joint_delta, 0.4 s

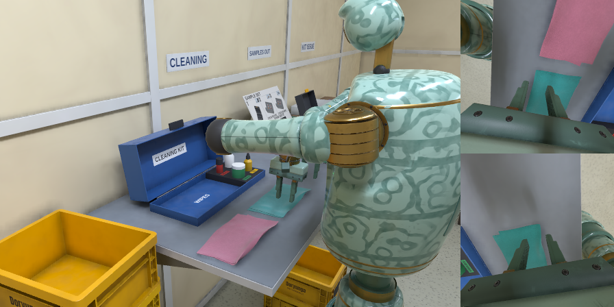R joints 95 73 -116 139 -136 86 -47, 302 -286 74, 4 1 -100, -100 -2 -4, 35. L joints 87 0 -103 108 -135 99 -9, 301 -60 74, 6 0 -100, 100 2 6, 35. Torso joints 385. Base. Camera -111 943 587, 50 -80 -32, -85 -53 0

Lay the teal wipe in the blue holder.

R489494497493490493507500 L492503494497493492503500 B500500500
